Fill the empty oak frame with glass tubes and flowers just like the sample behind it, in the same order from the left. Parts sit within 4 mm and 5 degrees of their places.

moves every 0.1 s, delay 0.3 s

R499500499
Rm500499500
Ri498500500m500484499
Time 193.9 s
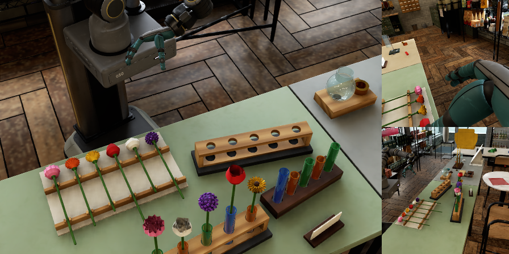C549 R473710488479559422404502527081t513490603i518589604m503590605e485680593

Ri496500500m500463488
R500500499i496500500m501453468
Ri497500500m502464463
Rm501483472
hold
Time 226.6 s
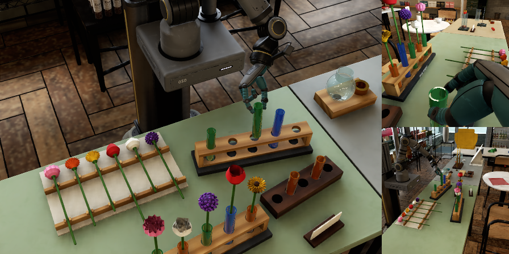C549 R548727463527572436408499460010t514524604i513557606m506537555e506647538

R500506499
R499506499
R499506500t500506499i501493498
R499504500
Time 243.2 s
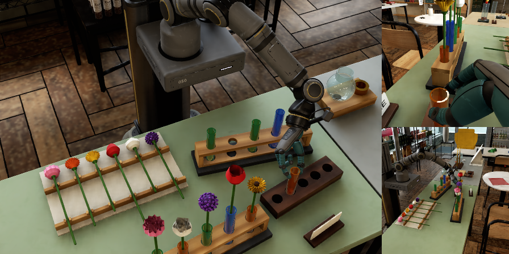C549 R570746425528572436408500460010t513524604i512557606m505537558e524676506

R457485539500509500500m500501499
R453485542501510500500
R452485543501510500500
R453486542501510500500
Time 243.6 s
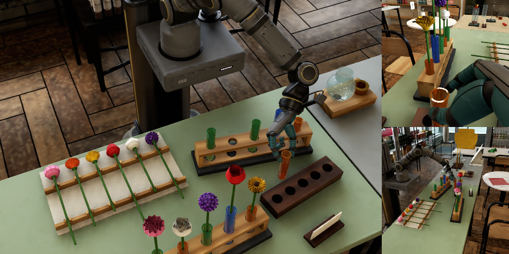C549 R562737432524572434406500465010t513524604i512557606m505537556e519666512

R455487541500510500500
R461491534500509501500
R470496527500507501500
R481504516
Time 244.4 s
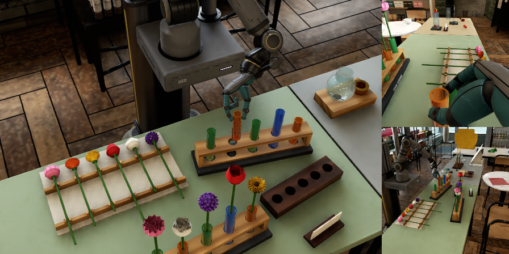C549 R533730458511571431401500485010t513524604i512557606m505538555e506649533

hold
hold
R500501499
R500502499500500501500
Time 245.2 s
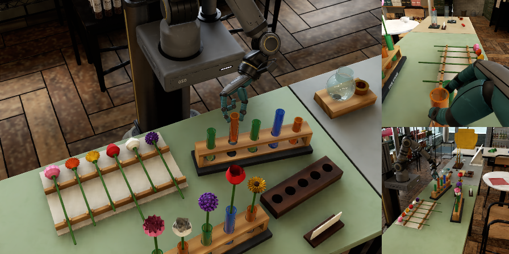C549 R533733459510572431401500485010t513524604i512557606m505538555e507649532

R499506500
R499506500
R499505500
hold
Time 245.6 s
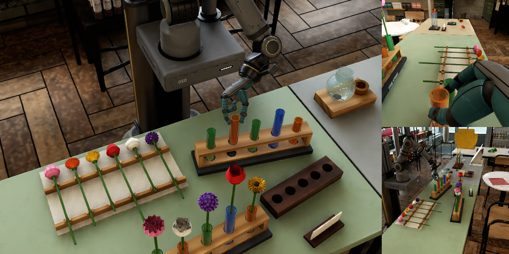C549 R533735459509571431401498485010t513524604i512557606m505538555e508650530

R500501499
hold
hold
hold
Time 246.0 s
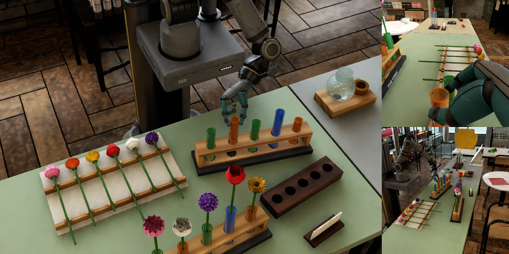C549 R533736459509571431401498485010t513524604i512557606m505538555e508651528

R499509500
R499519500
R500528500
R500530499
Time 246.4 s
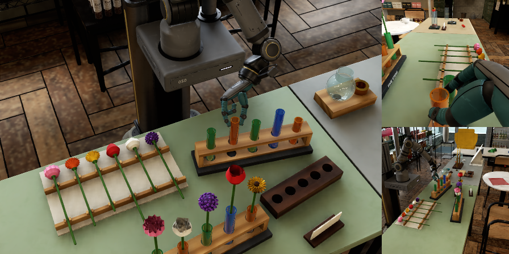C549 R533737458509571431401498485010t513524604i512557606m505538555e509651528

R500525500
R499518500t501504499i501494498
R499509500t500501500i500498500
Rt500499500i500501500
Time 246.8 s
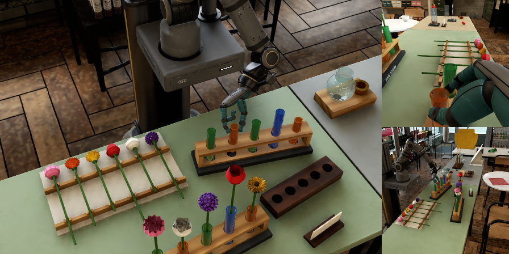C549 R533745459509571431401498485010t513524604i512557606m505538555e511654523

Rt500499500i500502500
R500500499t500498500i500502500
Rt500498500i500503500
Ri500502500
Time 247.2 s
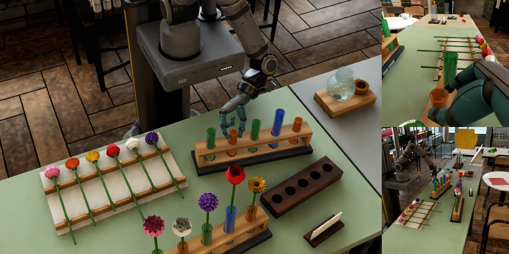C549 R533750459509571431401498485013t513523605i512558606m505538555e513657520

Rt500498500i500501500m500499503
R499499501t500497500m500499504
R498493506t500496500i500502500m500500505
R498485513t500503500i500496500m500500505
R497476518t500505500i500494500
R497469519
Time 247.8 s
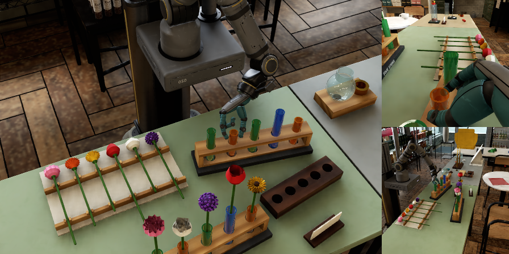C549 R533750458509571431401498485016t512520604i512561606m505537558e513657520

R497464516i501496499
R498463512t500506498i501493498m500500498
R499469508t501500500i500498500m499500500
R499478505t500503499i500496499m500500499
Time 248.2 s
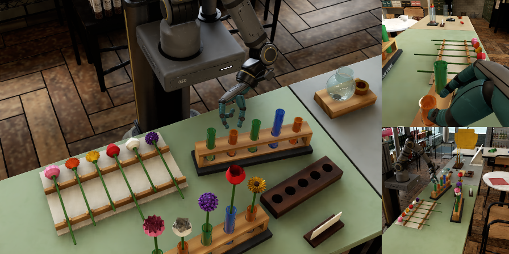C549 R532742464509571430401498485011t512523605i512556606m506537562e510652527

R499488502t501503499i501496499m500500497
Rt500499501i500502501m500500501
R500499499
Ri499504501m500500502
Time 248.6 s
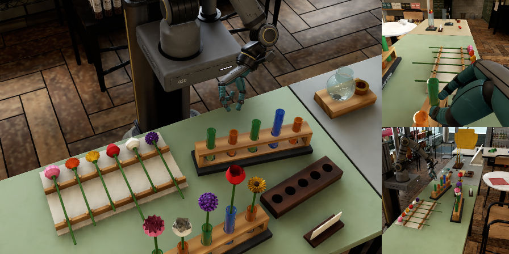C549 R532731468509571431401498485006t513526604i513552605m505537562e506647538

Rt500499500m500500501
hold
hold
hold
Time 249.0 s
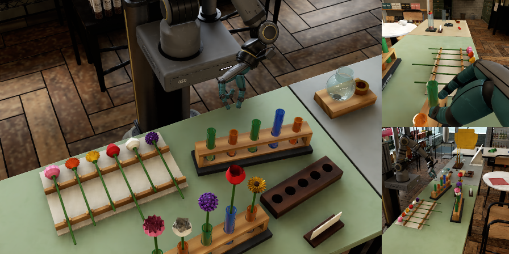C549 R532730468509571431401498485008t513525605i513554605m505536562e505647539

R499500498
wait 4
B499493500
B497482500
B494469500
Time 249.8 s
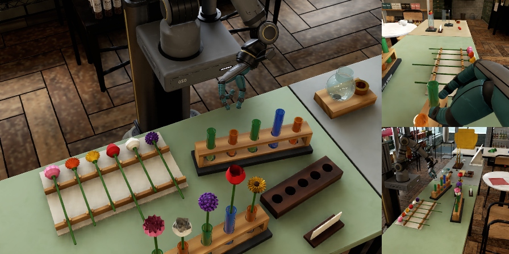C549 R532730468509571431401498485008t513525604i513554605m505536562e505647539

R497499499 B492457501
B490447501
B489440501
B488437500
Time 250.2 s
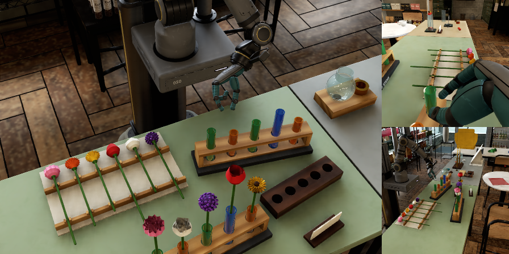C549 R525730466509571431401498485008t513525604i513554605m505536562e499647537

B488435500
B488437500
B489441501
B491449501
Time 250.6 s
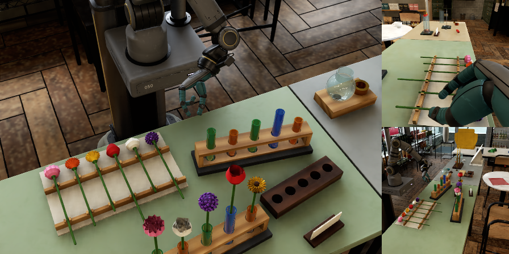C549 R502730461509571431401498485008t513525604i513554605m505536562e475647532

B493458501
B494470500
R502500500500500501500 B496483500
hold
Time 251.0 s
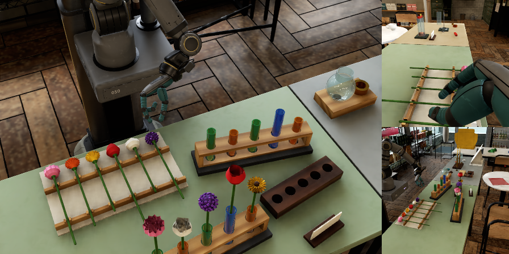C549 R477730455509571431401498485008t513525604i513554605m505536562e451647527

hold
hold
R499500499
hold
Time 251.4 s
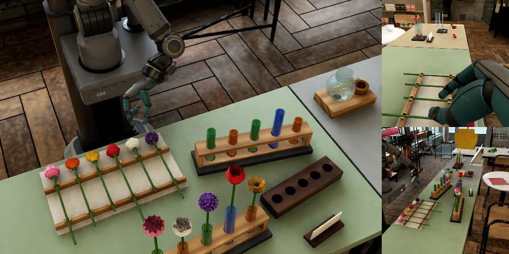C549 R469730454509571431401498485008t513525604i513554605m505536562e442647525

hold
hold
R499498498500498501500
R499496496499496503500
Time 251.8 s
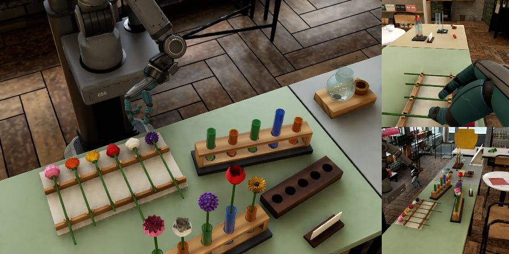C549 R469730454509571431401497485008t513525604i513554605m505536562e443647524

R498492493498492505500
R497489490498489508500
R496485486497485511500
R495482484496481514500
R495480482495479515500
